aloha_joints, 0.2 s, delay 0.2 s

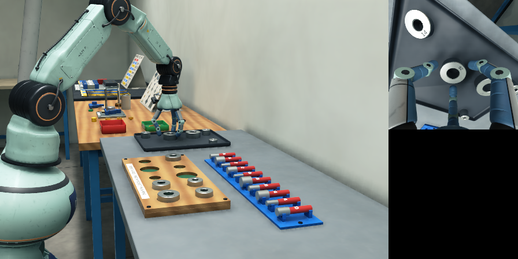R joints -35 30 93 -7 50 39, 423 301 21, 0 0 -100, 100 1 0, 67, tips 0 -41 147, 36 21 146, -36 21 146. Torso joints 243. Base. Camera 53 -1337 380, 27 94 -20, 96 -27 0
[-0.606, 0.521, 1.621, -0.128, 0.869, 0.675, 0.47, 0.000, -0.041, 0.147, 0.036, 0.021, 0.146, -0.036, 0.021, 0.146, 0.243, 0.000, 0.000, 0.000]

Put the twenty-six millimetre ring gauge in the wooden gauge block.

[-0.605, 0.534, 1.629, -0.130, 0.847, 0.677, 0.45, 0.000, -0.039, 0.147, 0.033, 0.019, 0.146, -0.034, 0.019, 0.146, 0.243, 0.000, 0.000, 0.000]
